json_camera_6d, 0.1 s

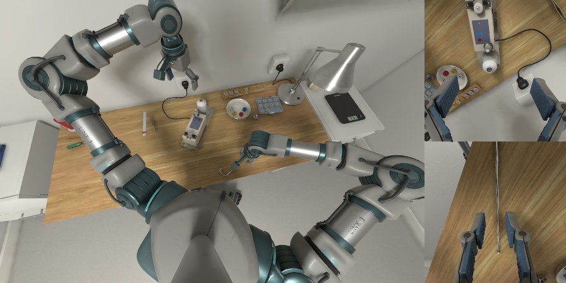R 159 82 687, 0 36 93, -68 -69 26, 29. L -112 -222 542, 0 36 93, -89 -42 16, 96. Base. Camera 1503, 0 -36 -93
{"right": {"position": [0.159, 0.082, 0.687], "rotation": [-0.735, 0.631, -0.250, -0.678, -0.686, 0.264], "gripper": 0.029}, "left": {"position": [-0.112, -0.222, 0.542], "rotation": [-0.451, 0.833, -0.321, -0.893, -0.420, 0.164], "gripper": 0.096}, "base": [0.000, 0.000, 0.000]}

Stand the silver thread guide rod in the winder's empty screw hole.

{"right": {"position": [0.160, 0.087, 0.701], "rotation": [-0.750, 0.615, -0.242, -0.661, -0.703, 0.260], "gripper": 0.029}, "left": {"position": [-0.112, -0.222, 0.542], "rotation": [-0.451, 0.833, -0.321, -0.893, -0.420, 0.163], "gripper": 0.096}, "base": [0.000, 0.000, 0.000]}
